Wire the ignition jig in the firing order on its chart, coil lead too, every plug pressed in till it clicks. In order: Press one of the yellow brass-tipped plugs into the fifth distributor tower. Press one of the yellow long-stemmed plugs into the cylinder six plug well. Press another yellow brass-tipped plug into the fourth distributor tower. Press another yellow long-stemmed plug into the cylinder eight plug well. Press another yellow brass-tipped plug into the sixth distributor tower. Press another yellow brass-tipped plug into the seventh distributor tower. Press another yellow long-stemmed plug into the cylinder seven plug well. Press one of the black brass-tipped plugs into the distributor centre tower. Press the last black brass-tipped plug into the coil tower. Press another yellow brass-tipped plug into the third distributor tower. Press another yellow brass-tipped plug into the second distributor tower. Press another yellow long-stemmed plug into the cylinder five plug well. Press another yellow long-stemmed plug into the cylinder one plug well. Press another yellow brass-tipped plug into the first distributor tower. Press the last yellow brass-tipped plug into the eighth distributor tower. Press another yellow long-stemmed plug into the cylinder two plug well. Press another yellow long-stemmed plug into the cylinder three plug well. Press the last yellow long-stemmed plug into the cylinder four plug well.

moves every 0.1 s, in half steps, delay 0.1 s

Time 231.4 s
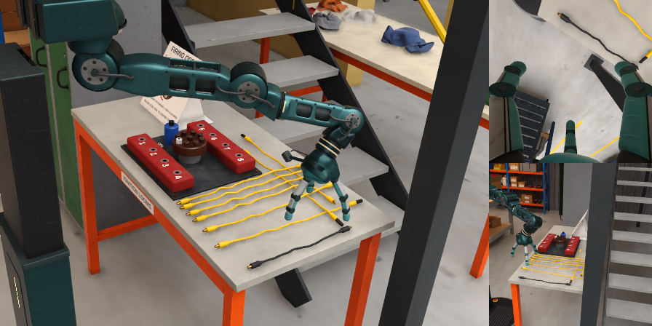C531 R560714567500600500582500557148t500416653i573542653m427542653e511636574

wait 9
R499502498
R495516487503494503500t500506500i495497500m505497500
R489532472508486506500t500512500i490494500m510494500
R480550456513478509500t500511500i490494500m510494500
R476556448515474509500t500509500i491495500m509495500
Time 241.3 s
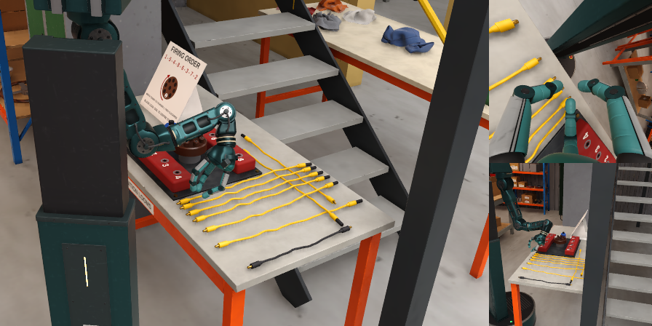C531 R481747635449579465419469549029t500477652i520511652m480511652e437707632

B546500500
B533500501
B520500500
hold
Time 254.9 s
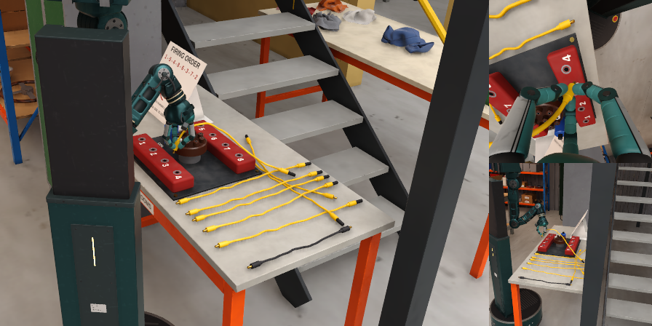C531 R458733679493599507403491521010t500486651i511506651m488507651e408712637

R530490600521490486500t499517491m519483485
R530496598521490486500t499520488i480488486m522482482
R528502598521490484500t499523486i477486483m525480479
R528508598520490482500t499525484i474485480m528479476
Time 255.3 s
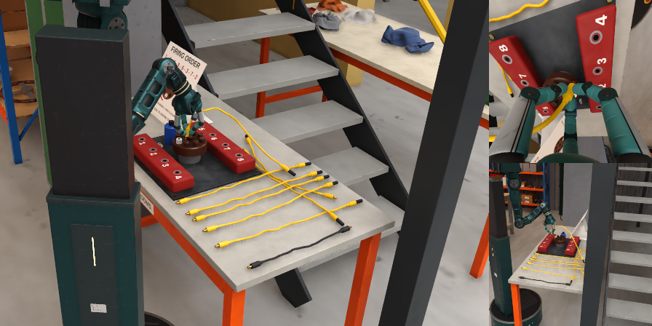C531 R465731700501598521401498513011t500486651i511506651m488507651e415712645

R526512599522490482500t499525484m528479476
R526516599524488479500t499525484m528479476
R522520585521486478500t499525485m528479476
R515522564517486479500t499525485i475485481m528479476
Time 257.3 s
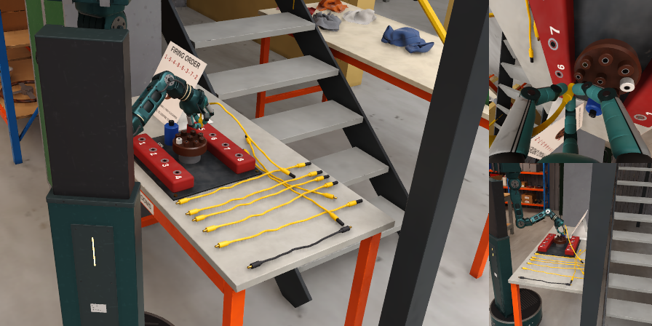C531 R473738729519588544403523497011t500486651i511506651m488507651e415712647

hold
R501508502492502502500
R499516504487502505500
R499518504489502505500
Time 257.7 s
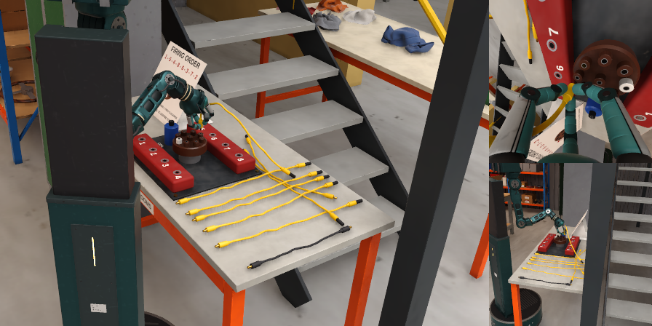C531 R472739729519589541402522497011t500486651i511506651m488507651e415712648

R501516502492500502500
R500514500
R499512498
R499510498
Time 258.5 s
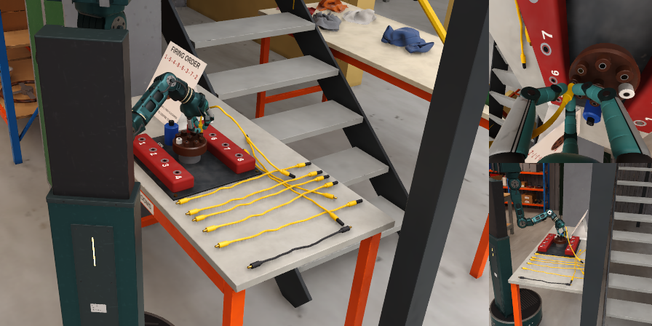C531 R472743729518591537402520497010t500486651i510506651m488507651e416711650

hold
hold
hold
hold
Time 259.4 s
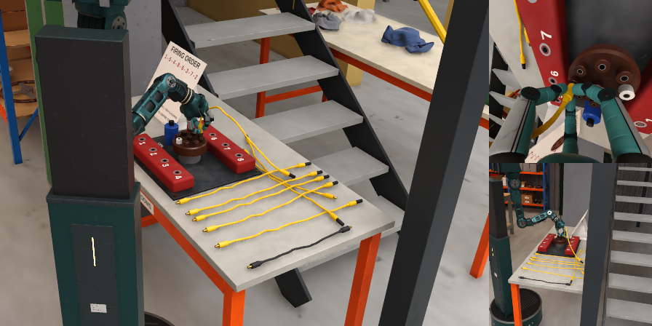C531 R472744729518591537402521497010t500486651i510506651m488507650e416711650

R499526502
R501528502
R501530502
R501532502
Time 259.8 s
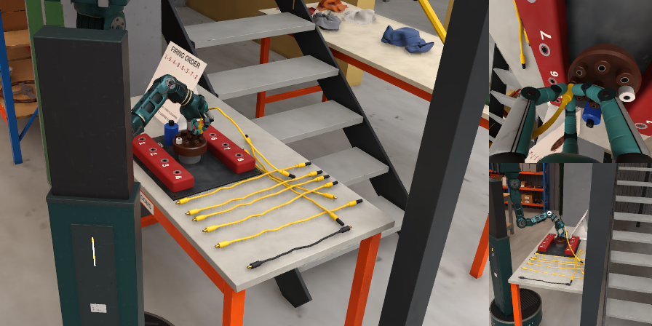C531 R472744729519591538402521497010t500486651i510506650m488507650e416711650

R501528502
hold
R501526502
hold
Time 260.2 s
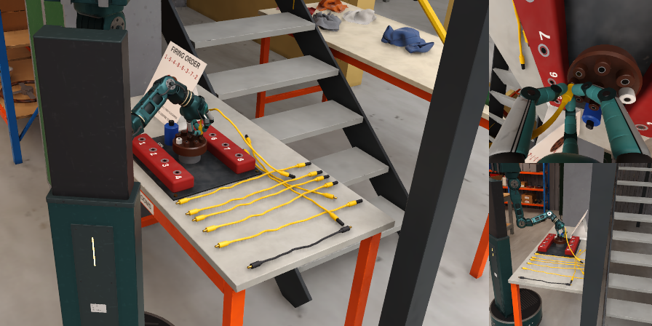C531 R472745729518591538402521497010t500486651i510506650m488507650e416712650

hold
R501518502t500522487i475486481m527485481
R499508502t500511493i487493491m515492491
R499504502t500498500i503502500m499500500
R500500500t500493501i509505502m493504502
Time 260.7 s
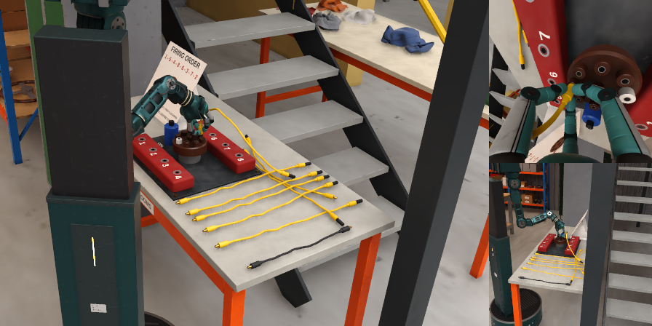C531 R472745729518591537402521497010t500485651i510506650m488507650e416712650

Rt500493502i510506503m492504503
R499496498t500493501m493504502
R496486493t500498501i503502501m497501501
R492474486
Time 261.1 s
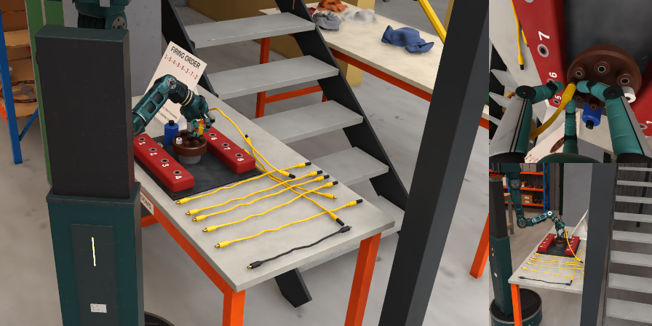C531 R472745729518591537402520497028t500478653i519511653m481511653e416712650

R488464476t500501500i499499500m501499500
R486454471
R485450467
R488448468t500499500i501501500m499500500
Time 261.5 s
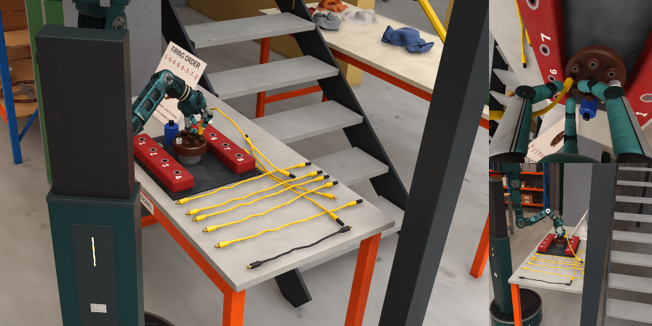C531 R470738725518591537402520497028t500478653i519511653m481511653e415712647

R506454467495496495500
R530458465491494490500
R559464464488494487500
R582470464487496483500
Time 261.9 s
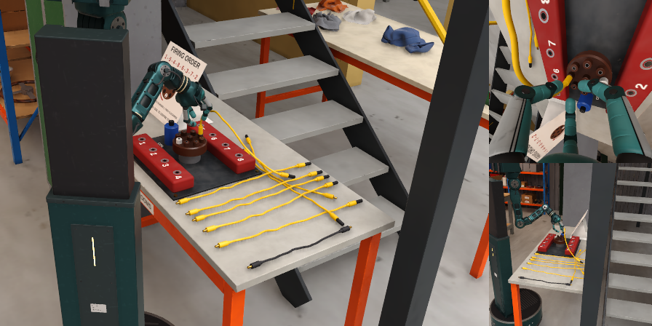C531 R471728717520592535403524494030t500477653i520512653m480511653e415712646

R597476466487498481500
R599480468489498480500
R600482470489498480500
R600484470489498480500
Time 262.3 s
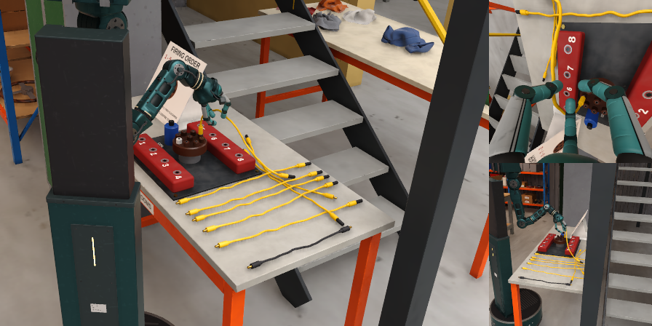C531 R490723710530591527407534489030t500477653i520512653m480512653e419711650

R602486471491500480500
R602488471491500480500
R602488471491498480500
R600488472491498482500
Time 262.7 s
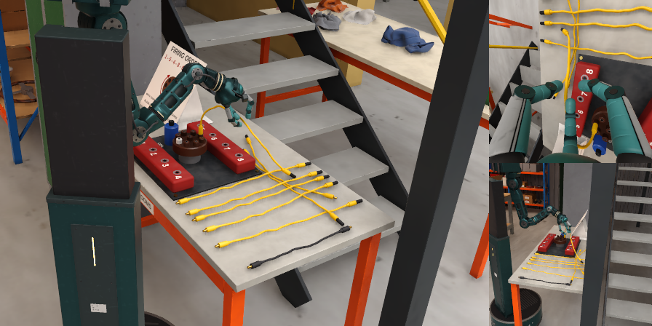C531 R511720704542588521412546485030t500477653i520512653m480512653e427710653

R590488474492498484500
R575490478492498486500
R556492483495498487500
R538496488496500491500
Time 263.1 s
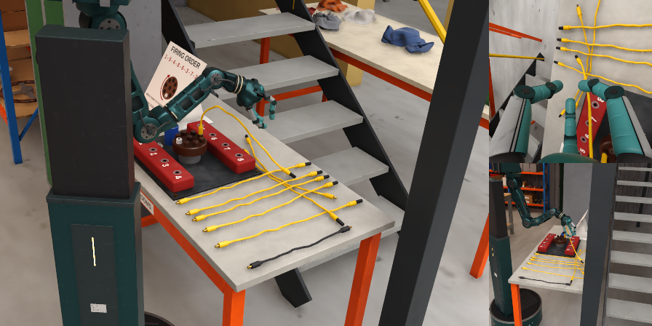C531 R531717698551584516418554480030t500477653i520512653m480512653e435707655

R519496495
R508498498499500498500
hold
hold
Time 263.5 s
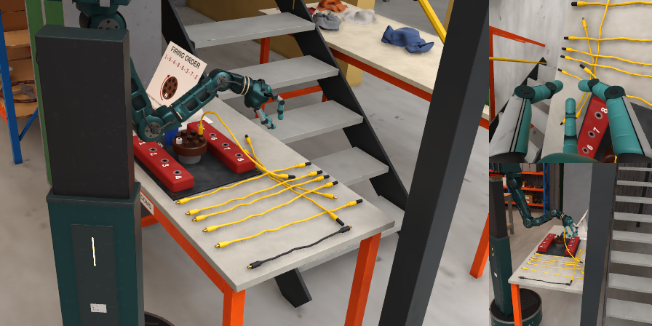C531 R536716697555582515420557479030t500477653i520512653m480512653e438707656

hold
R498504501
R498512501e498512499
R498526501e500528500
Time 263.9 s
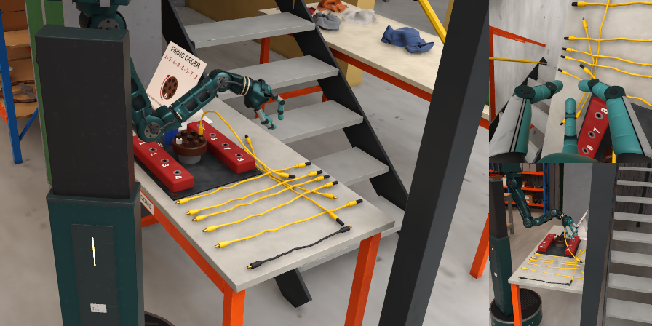C531 R536717697555582515421557479030t500477653i520512653m480512653e438707655

R500540500e500542500
R500552500e498546499
R500554500e497546497
R500552500e498544499
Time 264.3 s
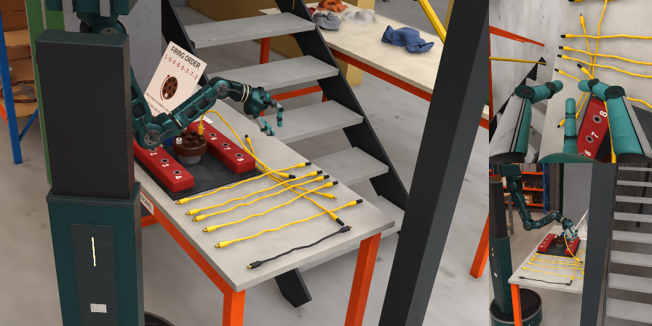C531 R536724697555582515421557479030t500477653i520512653m480512653e437714655

R500544500e500544500
R500542500e500544500
R500542500e500544500
R500544500e500544500
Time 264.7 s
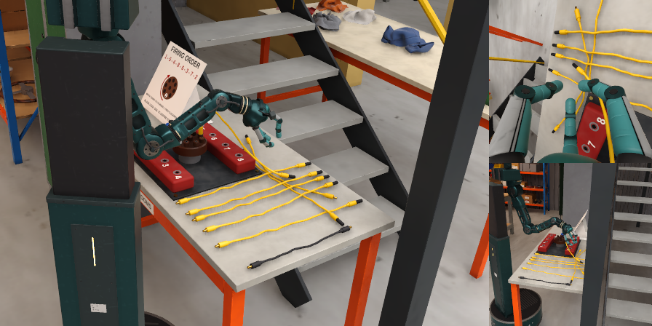C531 R536734697555582515421557479030t500477653i520512653m480512653e437723655

R500544500e500544500
R500540500e500544500
R500530500e505542503
R500514500e505526503
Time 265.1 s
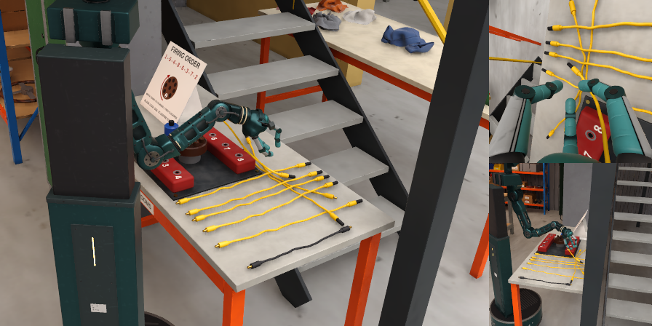C531 R536743697555582515421557479030t500477653i520512653m480512653e437732655

hold
hold
hold
hold
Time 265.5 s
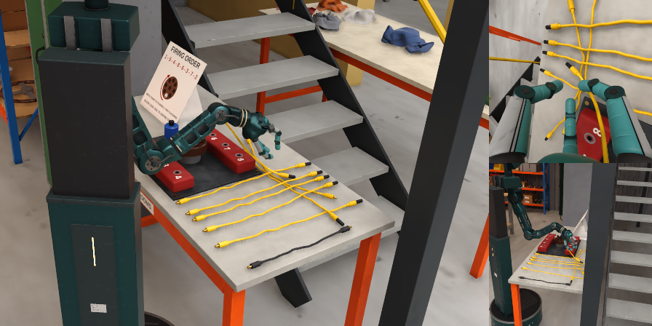C531 R536745697555582515421557479030t500477653i520512653m480512653e438735656

R507516502
R516528504
R520534505500498500500
R518530506
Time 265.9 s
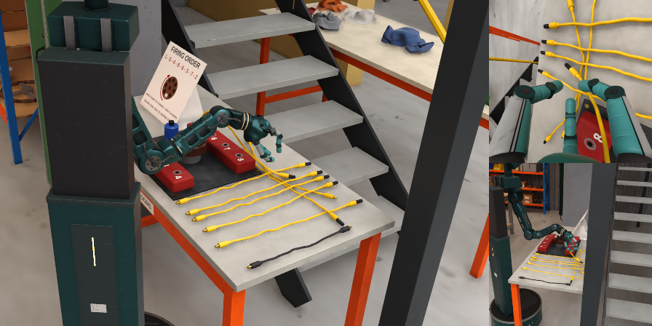C531 R538749697555582515420557479030t500477653i520512653m480512653e438735656

R511520503
R504508501
hold
hold
R504512501501500496500
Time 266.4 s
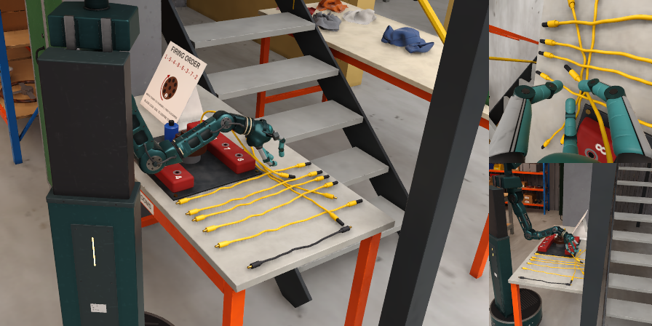C531 R540752698555582515421557478030t500477653i520512653m480512653e439735656

R513526503502500493500
R519540503503500489500
R525544502504498484500
R523548502506498484500
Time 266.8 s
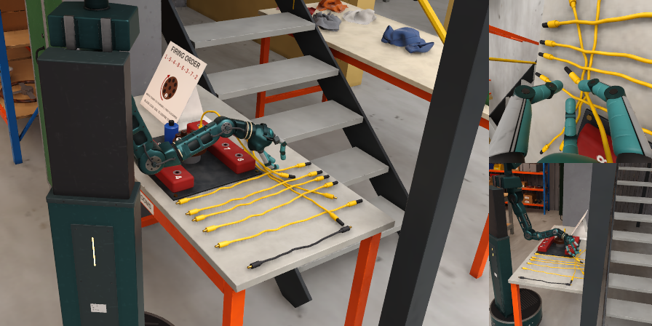C531 R543756698558579516423561479030t500477653i520512653m480512653e438735655

R521544503506498484500
R515538502
R511530501500500494500
R507524502
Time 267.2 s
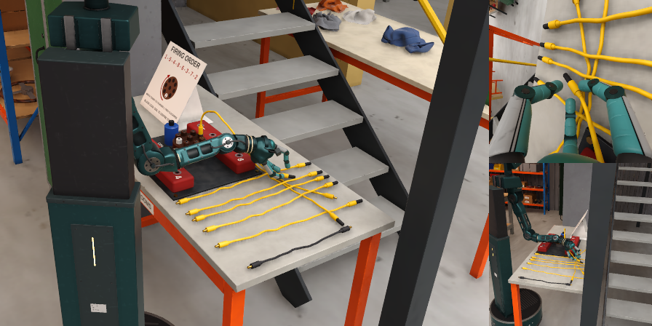C531 R547766699566573520430569480030t500477653i520512653m480512653e438736654

R505520503
R502514501
R502512501
R501512502
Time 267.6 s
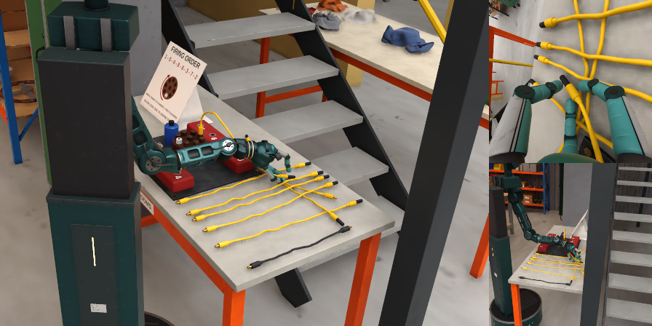C531 R548769699567572519431570480029t500477653i519511652m480512653e439735655

R501512502
Rt500506500i497498501m505497500
Ri493496501
R501510502502498501500t500506500i498499501m506497499
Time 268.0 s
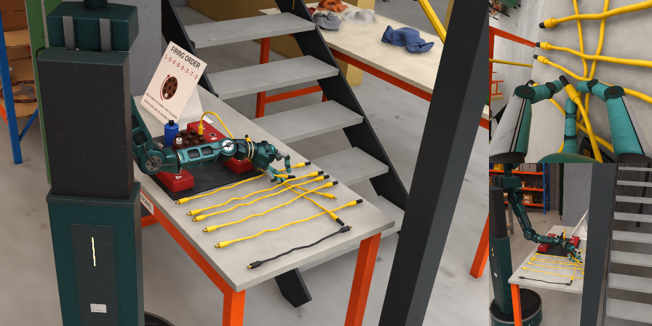C531 R549769699567571519431570480027t500478653i518510651m481511653e439735655

Rt500505500i497498501m506497499
Rt500503499i499499500m504497498
Rt500508496i491495496m512493494
Rt500514492i483490490m520489488
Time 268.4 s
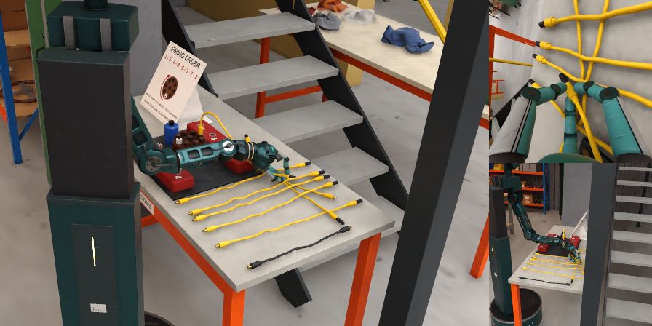C531 R549770699567571520432570480015t500484653i513508652m485509653e439735655

Rt500517491i479488487m523487485
hold
hold
R502498508498506507500
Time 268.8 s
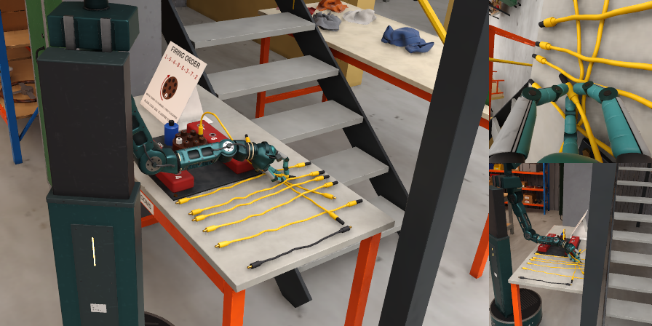C531 R549770699567571520432570480012t500487651i512507651m486508652e439735655

R505490519495508514500t500521487i472484479m530483477
R508476546491508521500t500524485i470483476m533481474
R508464568489506528500i470482476
R501454584488502534500
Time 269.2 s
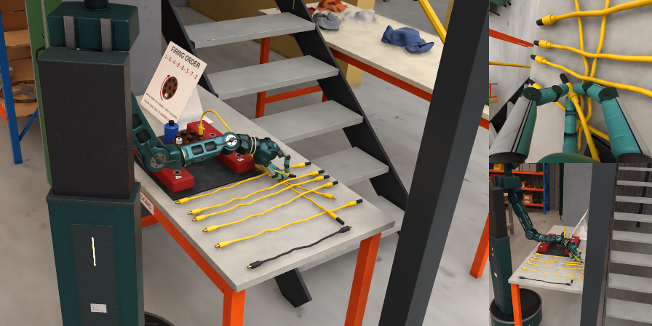C531 R549768703562577515425564481010t500488651i512507651m487508652e443733659

R492452587489496536500
R481452586489492538500
R472454582489492538500
R460456577489490536500
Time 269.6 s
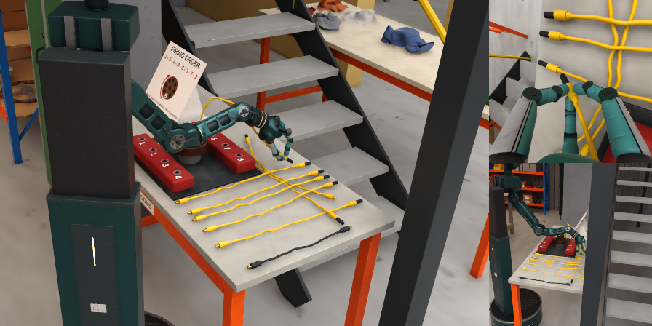C531 R548759720541591508413542475010t500489651i512507651m487508652e455722673

R451458573489490536500
R441462567489490536500
R434464563489490536500
R426468559491488536500
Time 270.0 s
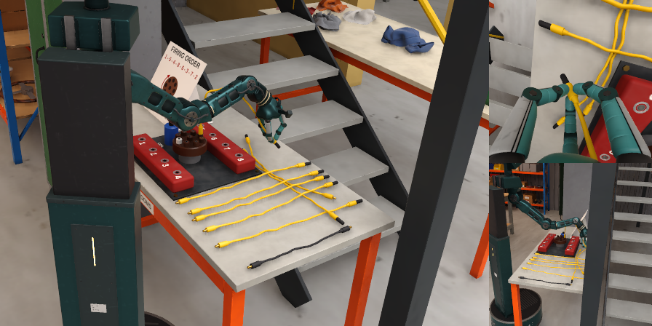C531 R537751735516599502407516467010t500489651i512507651m487508652e462708685

R423468553490488534500
R417472547490488532500
R411476540488490532500
R407484533488490532500
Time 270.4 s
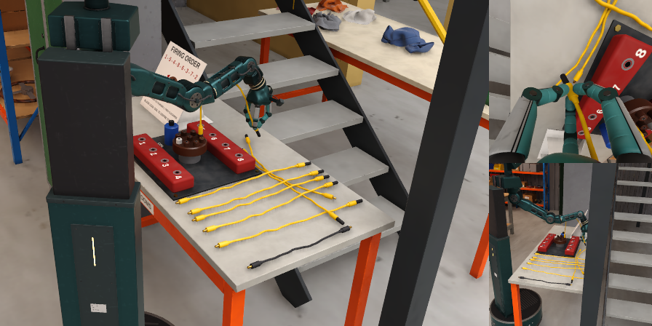C531 R521745746492600495409491459010t500489651i512507651m487508652e464697695

R406490527488490532500
R404498521488488532500
R407500514487488530500
R415506506489490528500
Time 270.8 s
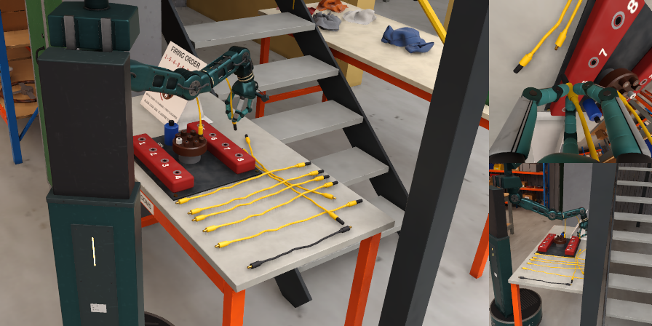C531 R501742752471595485418467454010t500489651i512507651m487508652e461690702

R430508500490492525500
R455510495495494520500
R476508496498496515500
R491508496
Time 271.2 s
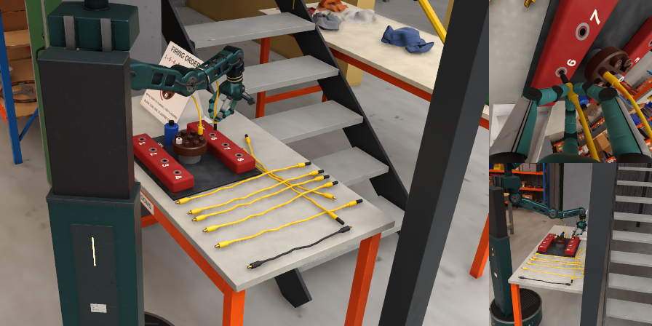C531 R485744752457587476428451451010t500489651i512507651m487508652e459689704

R498504499501498504500
hold
hold
hold
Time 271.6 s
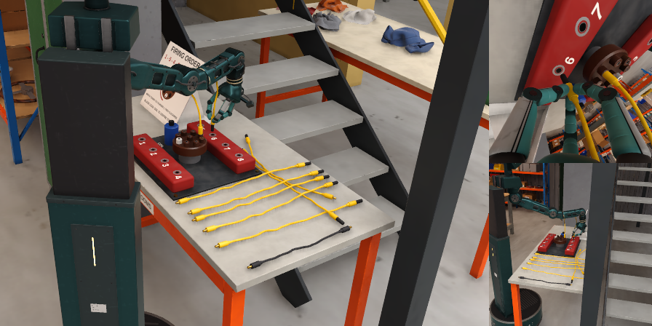C531 R484745752453585476431447450010t500489651i512507651m487508652e459689704

R499508498503502495500
R499516498506502490500
R498518499506500490500
R498514501
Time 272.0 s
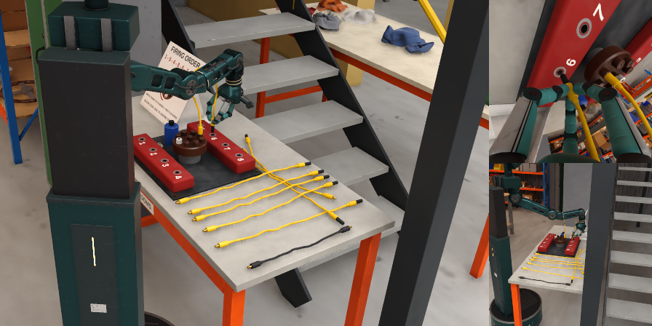C531 R484746751456587478429451450010t500489651i512507651m487508652e458693703

R498512501
R499512498
R500510500
R500508500
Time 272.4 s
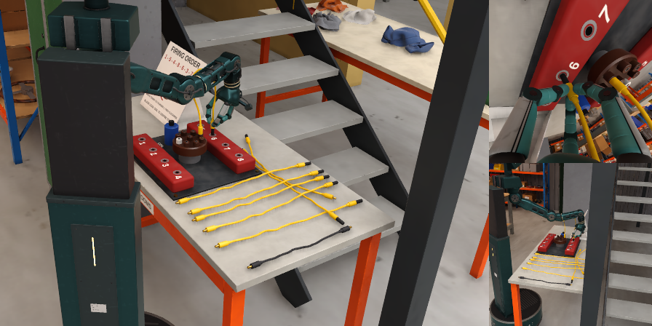C531 R484749751458588479428453449010t500489651i512507651m487508652e457696702

R500504500
hold
hold
hold
R500504500
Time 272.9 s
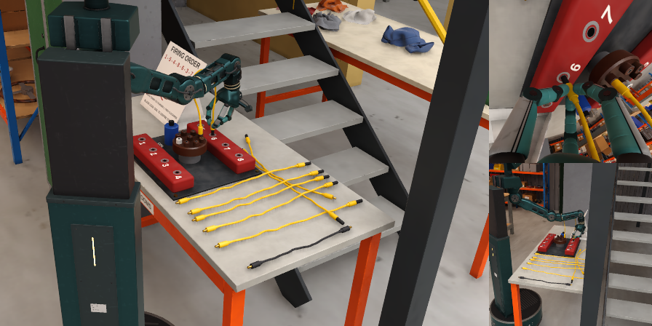C531 R484750751458588479428453449010t500489651i512507651m487508652e457696702

R500508500
R500512500
R500512500
R499516498499500498500
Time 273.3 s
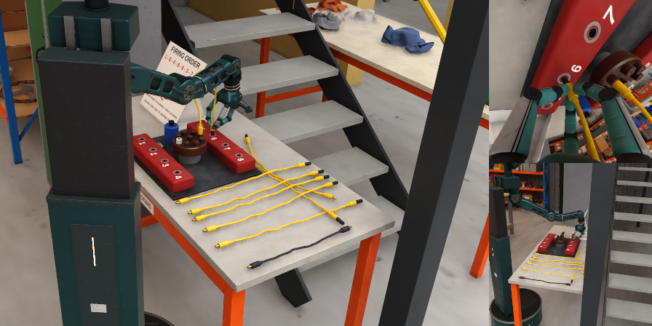C531 R484751751458588479428453449010t500489651i512507651m487508652e457696702

R499520498
R500522500
R500522500
R499524498
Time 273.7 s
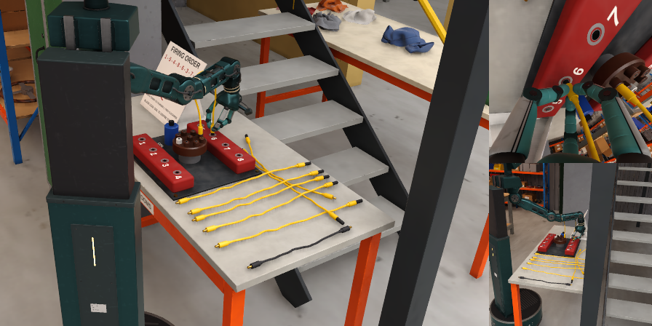C531 R484754751458588479428453449010t500489651i512507651m487508652e456696702

R498528499
R500530500
R500526500
R499522498
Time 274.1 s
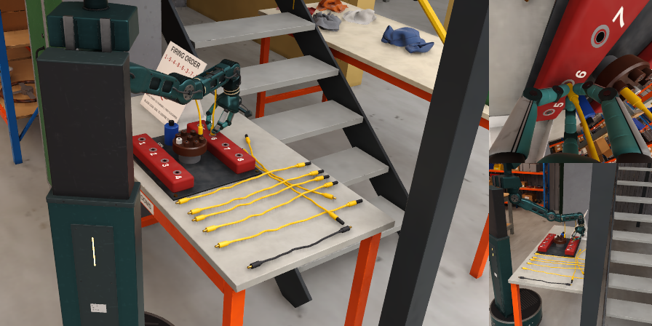C531 R484756751458588479428453449010t500489650i512507651m487508652e457695702

R498522499
hold
hold
R498514499t500512493i483490490m518490489
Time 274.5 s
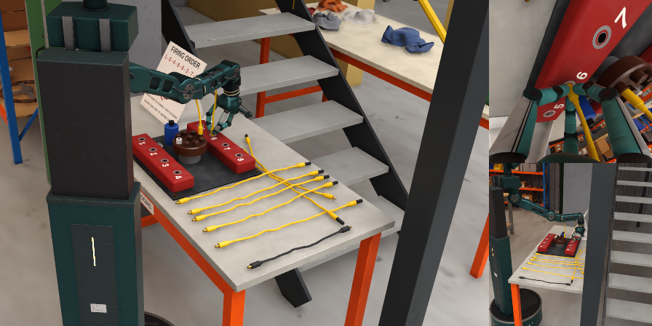C531 R484756751458588479428454449010t500489650i512507651m487508652e457695702

R498508499t500499500i499500500m501500500
R498506499i501500500m499500500
R498502499500500500500t500499500i501501500m499500500
Rt500498500i501501500m499500500
